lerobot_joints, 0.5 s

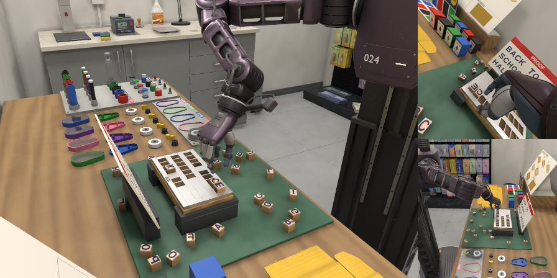R joints 88 55 -118 124 31 -57 93, 460 -156 110, 0 8 -100, 100 2 0, 14, tips 13 20 104, 13 58 105, 6 36 62, -8 34 55, -18 33 50. Torso joints 745. Base. Camera 867 297 491, -57 -68 -46, -77 64 0
{"j1.pos": 88.3, "j2.pos": 55.1, "j3.pos": -117.5, "j4.pos": 123.9, "j5.pos": 30.9, "j6.pos": -57.2, "j7.pos": 92.9, "grip.pos": 18, "thumb_x.pos": 12.8, "thumb_y.pos": 20.2, "thumb_z.pos": 104.2, "index_x.pos": 13.2, "index_y.pos": 58.0, "index_z.pos": 105.4, "middle_x.pos": 5.6, "middle_y.pos": 36.5, "middle_z.pos": 61.9, "ring_x.pos": -8.3, "ring_y.pos": 33.6, "ring_z.pos": 55.0, "little_x.pos": -18.0, "little_y.pos": 32.9, "little_z.pos": 49.6, "t1.pos": 745.1, "forward.pos": 0.0, "left.pos": 0.0, "turn_left.pos": 0.0}

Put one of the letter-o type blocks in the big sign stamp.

{"j1.pos": 80.2, "j2.pos": 41.4, "j3.pos": -120.0, "j4.pos": 128.6, "j5.pos": 19.5, "j6.pos": -66.4, "j7.pos": 96.9, "grip.pos": 18, "thumb_x.pos": 12.6, "thumb_y.pos": 20.3, "thumb_z.pos": 104.2, "index_x.pos": 13.2, "index_y.pos": 57.9, "index_z.pos": 105.4, "middle_x.pos": 5.5, "middle_y.pos": 36.6, "middle_z.pos": 61.7, "ring_x.pos": -8.4, "ring_y.pos": 33.8, "ring_z.pos": 54.3, "little_x.pos": -17.8, "little_y.pos": 32.9, "little_z.pos": 49.7, "t1.pos": 745.4, "forward.pos": -0.1, "left.pos": -0.1, "turn_left.pos": 0.0}
